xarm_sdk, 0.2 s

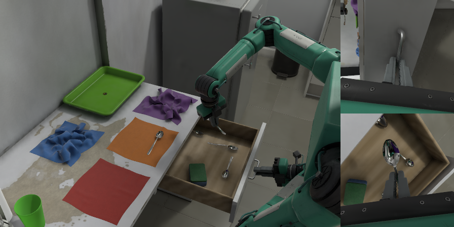R 493 -224 790, -16 -22 -96, -56 -78 27, 5. L 280 -151 667, 94 0 -34, -34 0 -94, 8. Base. Camera 235 839 1692, 31 -72 -62, -92 -40 1
right.set_servo_cartesian([493.3, -223.8, 790.0, 164.3, 0.0, -35.6])
right.set_gripper_position(40)
left.set_servo_cartesian([280.1, -151.2, 667.0, -109.9, 0.2, -89.8])
left.set_gripper_position(59)
base.move(0.0, 0.0, 0.0)

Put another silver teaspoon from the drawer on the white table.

right.set_servo_cartesian([515.5, -198.8, 796.0, 164.6, -0.3, -44.6])
right.set_gripper_position(38)
left.set_servo_cartesian([279.4, -154.0, 666.3, -110.1, 0.2, -90.4])
left.set_gripper_position(0)
base.move(-0.2, 0.1, 0.0)
